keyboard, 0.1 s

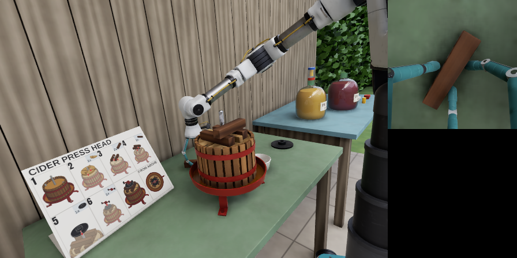R -46 469 933, 1 100 6, -13 6 -99, 47, tips 0 -30 200, 26 15 200, -25 15 200. Base. Camera 493, -4 30 95, 99 14 0

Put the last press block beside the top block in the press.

> x23
